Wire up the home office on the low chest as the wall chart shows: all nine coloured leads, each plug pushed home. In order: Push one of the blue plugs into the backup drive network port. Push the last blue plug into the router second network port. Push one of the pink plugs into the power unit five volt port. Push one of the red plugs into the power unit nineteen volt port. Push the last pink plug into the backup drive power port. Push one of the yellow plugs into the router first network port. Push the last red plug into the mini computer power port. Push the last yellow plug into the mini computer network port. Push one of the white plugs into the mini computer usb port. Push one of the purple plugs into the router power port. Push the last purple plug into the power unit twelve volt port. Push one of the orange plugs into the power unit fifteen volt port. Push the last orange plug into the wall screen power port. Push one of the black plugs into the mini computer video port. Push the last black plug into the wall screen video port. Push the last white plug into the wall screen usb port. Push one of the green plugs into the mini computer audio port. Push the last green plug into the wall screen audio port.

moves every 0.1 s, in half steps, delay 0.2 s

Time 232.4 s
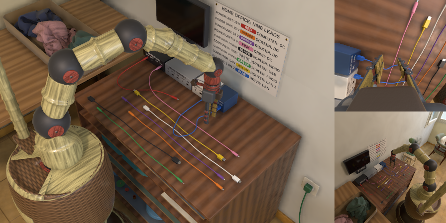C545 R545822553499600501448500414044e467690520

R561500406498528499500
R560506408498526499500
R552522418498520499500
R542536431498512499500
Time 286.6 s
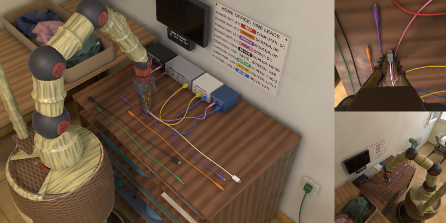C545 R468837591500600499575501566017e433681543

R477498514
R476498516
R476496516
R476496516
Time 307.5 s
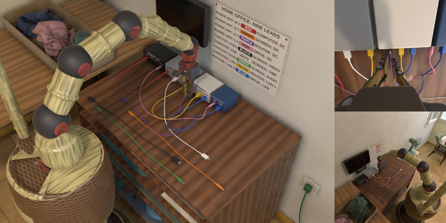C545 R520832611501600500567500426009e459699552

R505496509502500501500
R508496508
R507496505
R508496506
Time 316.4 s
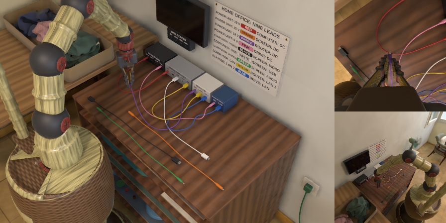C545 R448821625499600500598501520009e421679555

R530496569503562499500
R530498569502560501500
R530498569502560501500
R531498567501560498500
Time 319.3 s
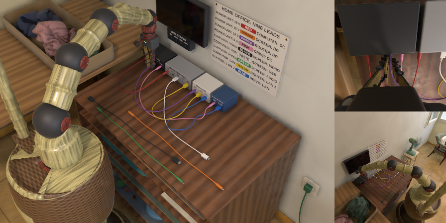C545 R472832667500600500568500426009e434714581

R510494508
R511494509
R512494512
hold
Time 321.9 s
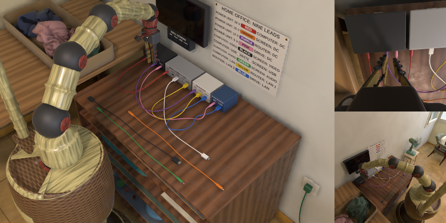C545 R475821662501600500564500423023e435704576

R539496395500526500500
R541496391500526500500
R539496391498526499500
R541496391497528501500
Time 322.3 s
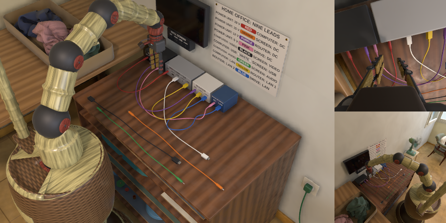C545 R483821642501600501549500413043e438694564

R540496393497528501500
R541496391500526500500
R539496391498526499500
R539496391498526499500
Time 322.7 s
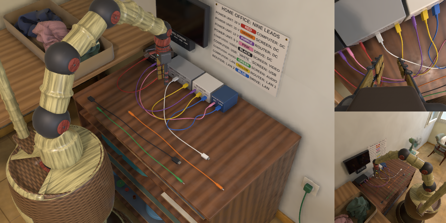C545 R492821617500600501529501404043e442686553

R540498393498526499500
R540498393498526499500
R541496391497528501500
R541496391499528502500
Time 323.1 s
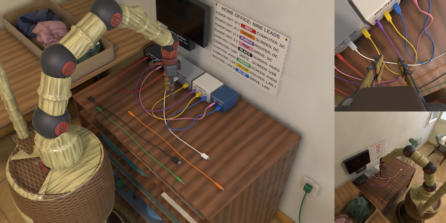C545 R499821598500600500513500401043e445681542

R541496391500526500500
R540498393498526499500
R540498393498526499500
R540498393498526499500
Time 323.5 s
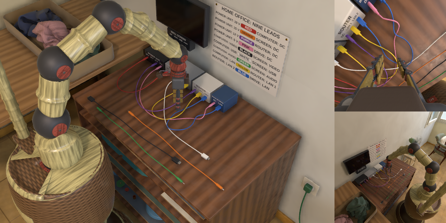C545 R509821574500600500491500400043e449678530

R541496391498526499500
R541496391498528499500
R540498393498528499500
R540498393498526499500
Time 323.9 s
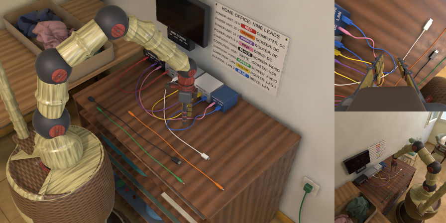C545 R518821552500600501472501404043e453676520

R538498392498526499500
R540496393498526499500
R540496393498526499500
R540496393498526499500
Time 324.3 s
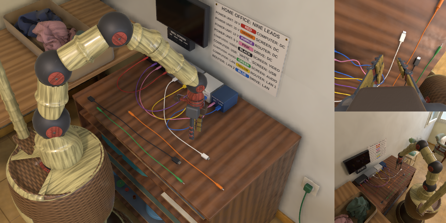C545 R526822530500600501455501411043e457676509

R538498394496528498500
R539498395496528498500
R539498395498526499500
R542498394498526499500
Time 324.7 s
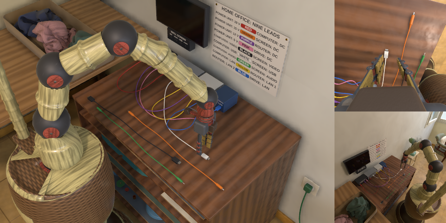C545 R534822508500600500439500421043e461677499

R539504397498524499500
R533522410498518499500
R526536426498512499500
R519538449
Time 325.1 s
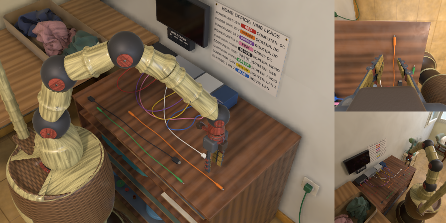C545 R541824490500600501428500431043e467681489

R510530470498502499500
R503516488
hold
hold
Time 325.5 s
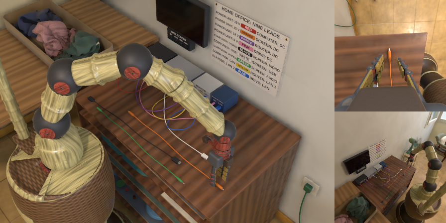C545 R544831482499600500426500433043e471686485

hold
hold
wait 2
R497496501
R497496503
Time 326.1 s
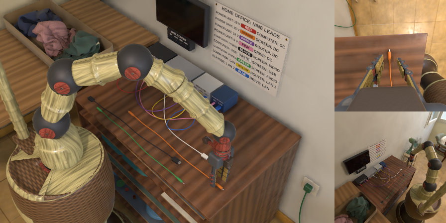C545 R544831482499600500426500433043e471686485

hold
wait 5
R500508500501502498477
R500518500499504497500
R500524500
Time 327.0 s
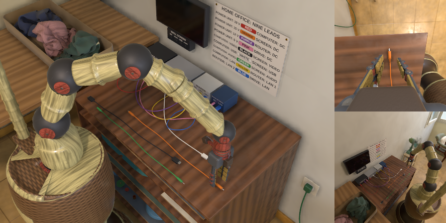C545 R544831483500600500426500433043e471687485

R499522502500502500500
R497520501
R496516498
R498508499
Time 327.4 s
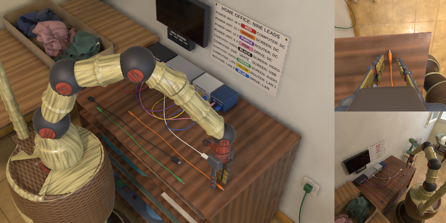C545 R545837483500600500425500434031e474690485

hold
R496500500500500500488
hold
hold
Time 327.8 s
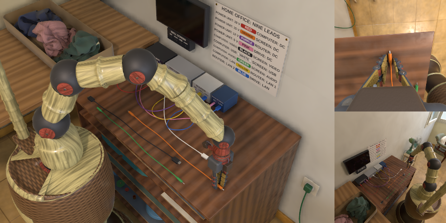C545 R545838483500600500425500434020e474691485

hold
hold
hold
hold
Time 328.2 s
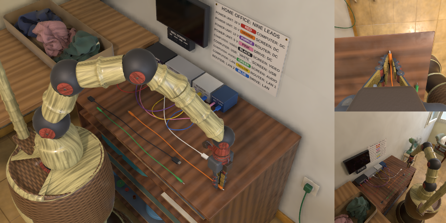C545 R545838483500600500425500434010e474691485

hold
R497480501500500500497
R497458503500500500495
R494426510500498500500
R487408521500496500500
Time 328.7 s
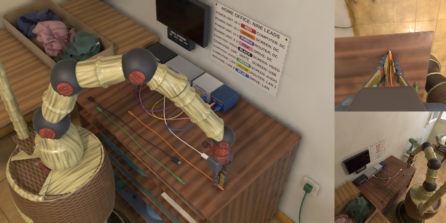C545 R545835483501600500425500434010e473688485

R484394528500492500500
R482390532499492502500
R484386534499492502500
R483386536499492502500
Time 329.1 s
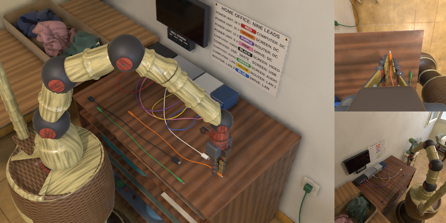C545 R542815488501600500428501431009e462676488

R479388539500490500500
R474394546501488503500
R468408562501484503500
R461430579499480502500
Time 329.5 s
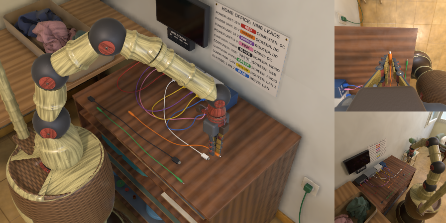C545 R538794496501600500432500426009e450665492

R454462596500476500500
R449488602502474501500
R448508604502474501500
R449518602502474501500
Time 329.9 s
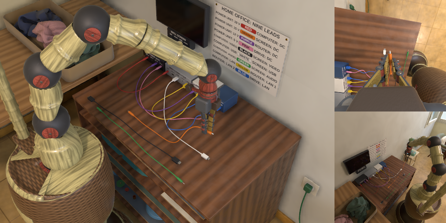C545 R528785517501600499447500415009e441660498

R449522602502474501500
R446522603502474501500
R446522603502474501500
R448520604502474501500
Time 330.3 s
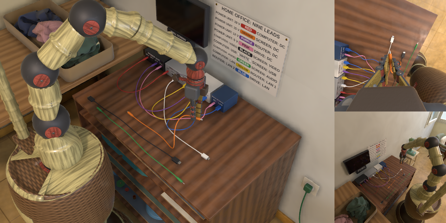C545 R518790538501600499463499407009e438660505

R449522602502474501500
R449522602502472501500
R449524602502472501500
R449522602502474501500
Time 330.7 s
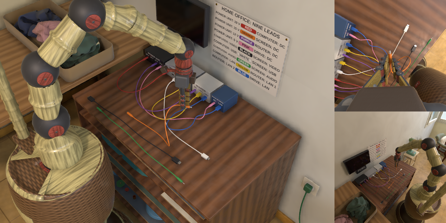C545 R508795559501600499481499402009e436662514

R449522602502474501500
R449522602502474501500
R449524602504474502500
R454522596504476502500
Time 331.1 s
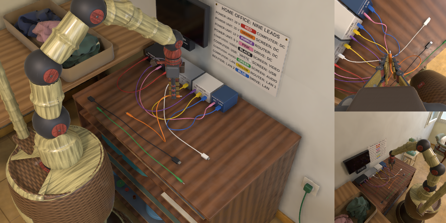C545 R499800577501600498497498400009e436665525

R470512561502484501500
Re498518510
hold
hold
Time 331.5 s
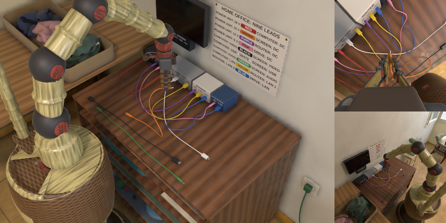C545 R492803591501600499509499400009e435668532

R501498498
hold
R496500505500498500500
R480506537502490501500
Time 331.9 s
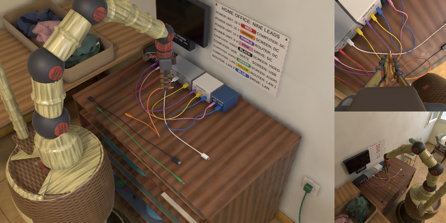C545 R492803591501600499509499400009e435669531

R462516575500480500500
R452522599500476500500
R451524603500474500500
R449520600502474501500
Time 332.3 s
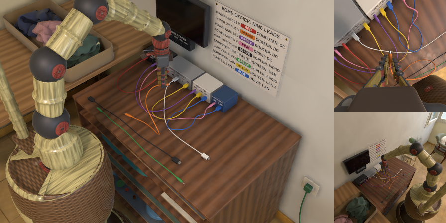C545 R485807606501600499522498402009e434672539

R450520598504474500500
R450520598504474500500
R450520598502474501500
R451520601502474501500
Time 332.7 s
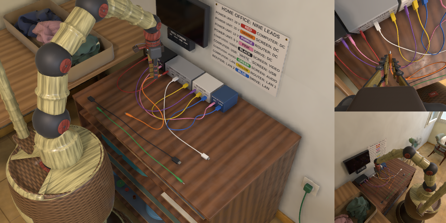C545 R476811624501600499537499407009e432679552

R451522601502474501500
R452522599502474501500
R450520598502476501500
R454520594504476502500
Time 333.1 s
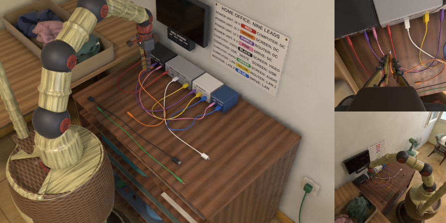C545 R465817648501600498556498417009e429690566

R460522585504478502500
R480536570503484499500
R497550553503490499500
R511556535
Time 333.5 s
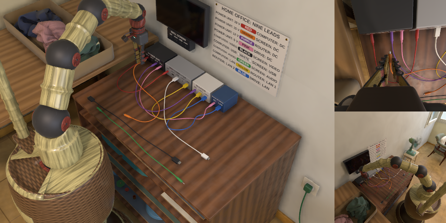C545 R458824665501600499566498425009e426702577

R519548523
R521528513
R518510510
R513496510
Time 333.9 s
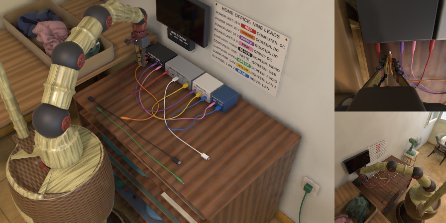C545 R461833670500600499567499426009e429713583

R508496506
hold
hold
R502496496
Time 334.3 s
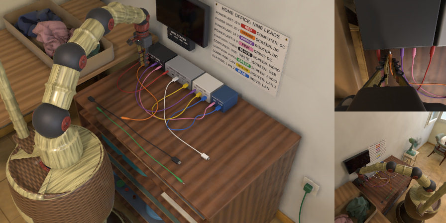C545 R463833672501600500567499426009e430715584

hold
hold
hold
hold
hold
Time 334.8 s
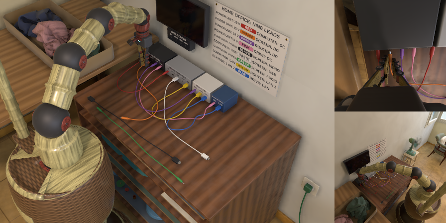C545 R463833672501600500567499426009e430715584

R500494494
hold
hold
hold
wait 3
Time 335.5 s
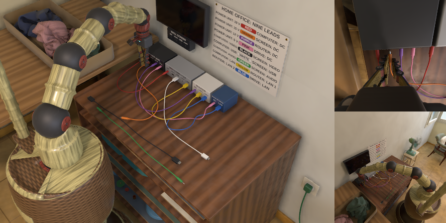C545 R463833671501600500567499426009e430714583

R501494498
R504494502501498503500
R505494504
R507494505
R506494507
R508494508
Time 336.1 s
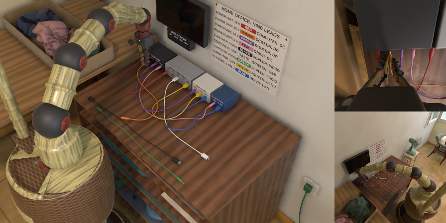C545 R464833672500600500568500427009e431716584

R507496505
R507496503
R508494506
R510494506
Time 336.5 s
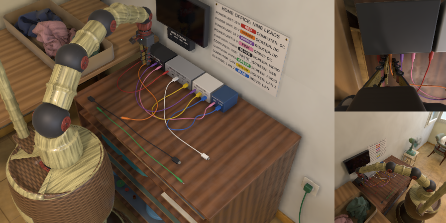C545 R466832674499600500568500426009e432718585

R511494509
R513494510
R513494510
hold
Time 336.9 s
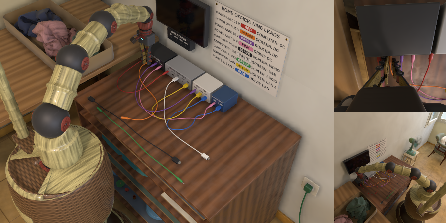C545 R466832675499600499568500426009e432720586

hold
R504494502
R500494500
R499496497
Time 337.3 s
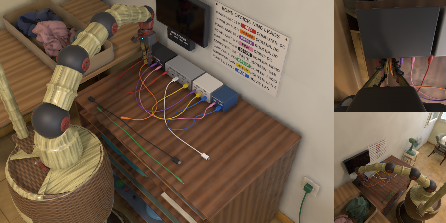C545 R467832675499600499568500427009e433721586

R497496497
R498496495
R498496495501500498510
R498496495500500500507
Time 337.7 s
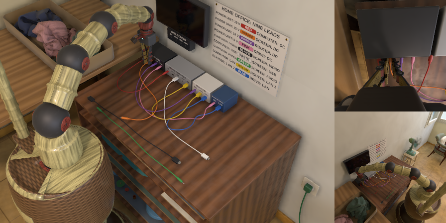C545 R467832675500600500568500427009e432719585

hold
hold
hold
hold
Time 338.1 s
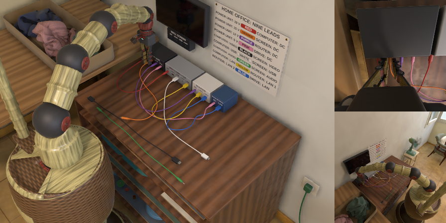C545 R467833675500600500568500427016e432719585

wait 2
R499478497
R497458492500498500528
R494440478501488498500
R491442459500476500500
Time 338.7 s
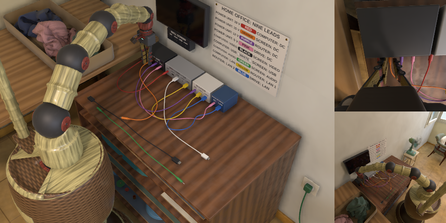C545 R467831675500600500568500427016e432716584

R489458439502462501500
R487482423500452500500
R483496411500444500500
R482498408500438500500
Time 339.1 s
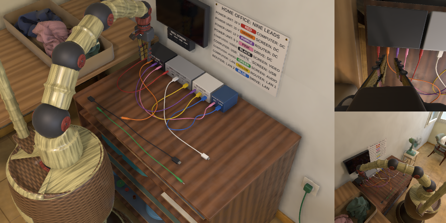C545 R465821666500600501581501441032e430702576

R483496406502436501500
R484496404500438500500
R485496405500438500500
R484498404500436500500
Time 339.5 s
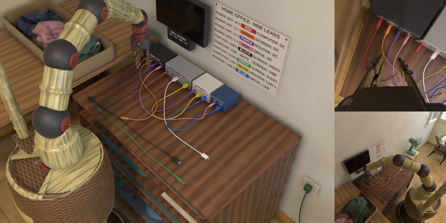C545 R461822648500600503598501481044e427689565

R483498406499436502500
R484498404499438502500
R483496406501438503500
R483498406502438501500
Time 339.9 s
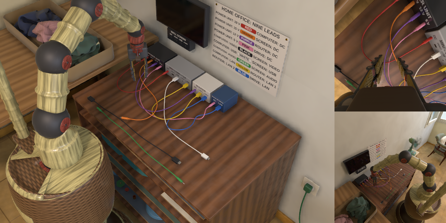C545 R458822629499600503597500525044e426681554

R483496406500436500500
R484498404499436502500
R483498406499438502500
R484498404499438502500
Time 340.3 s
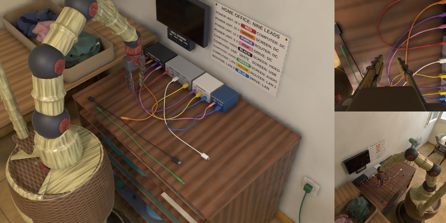C545 R454822610497600504576500565044e424674544

R482498404499436502500
R484504404499438502500
R485522411499452502500
R487538423499468502500
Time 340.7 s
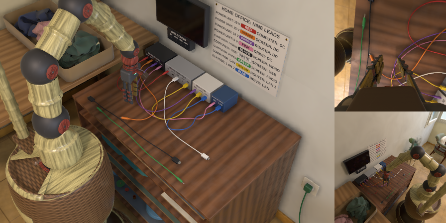C545 R451823588495600503536500593044e422669534

R489540443499482502500
R493530465
R496516483
hold
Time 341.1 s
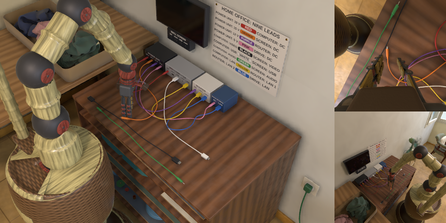C545 R449830577493600502521500598044e423671532

hold
hold
hold
hold
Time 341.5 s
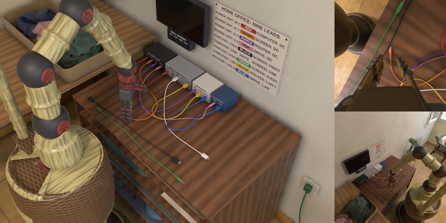C545 R449831576494600501521500598044e424671532

hold
hold
R501498498
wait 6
R497506501500500500477
R495516502501500498500
R496522500
R496520498
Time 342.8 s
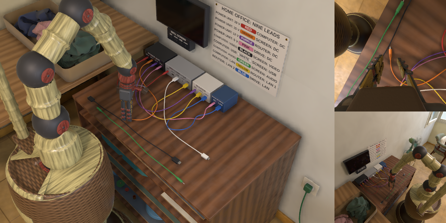C545 R448833577494600501521500598044e424673533

R499518497500500500500
R500516496
R501508498
hold
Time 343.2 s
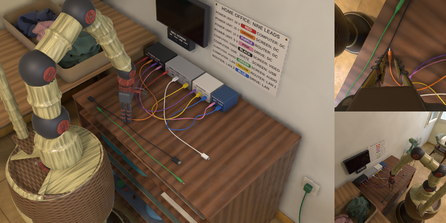C545 R448838577494600501521500598021e425675536

R501502498500500500487
hold
hold
hold
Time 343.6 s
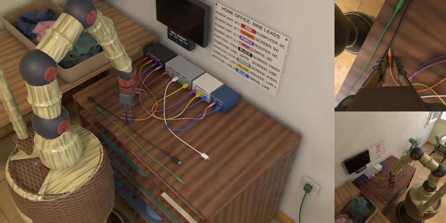C545 R448838577494600500521501598021e426676536

hold
hold
hold
hold
hold
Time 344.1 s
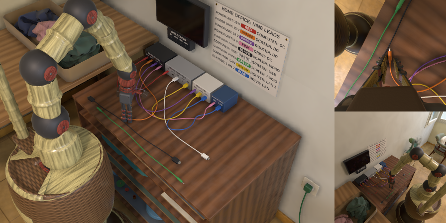C545 R448838576493600500521501598015e426676536

hold
hold
R501500498503500499497
hold
hold
